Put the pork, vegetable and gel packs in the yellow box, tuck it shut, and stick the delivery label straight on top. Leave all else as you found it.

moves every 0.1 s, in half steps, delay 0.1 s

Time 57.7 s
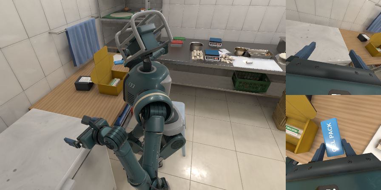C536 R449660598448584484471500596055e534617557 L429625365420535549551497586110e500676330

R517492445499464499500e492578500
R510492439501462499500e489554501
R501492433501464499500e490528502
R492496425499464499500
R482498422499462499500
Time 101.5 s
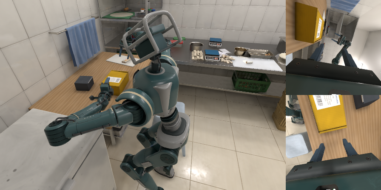C536 R454641575472594482405476521060e540613571 L440644482503500600500400500060e412625359

hold
hold
hold
hold
hold
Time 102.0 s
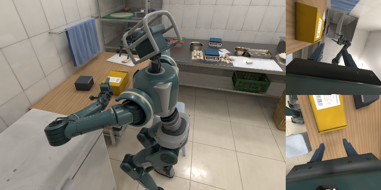C536 R454641575472594482405476521060e540613571 L440644482503500600500400500060e412625359

done
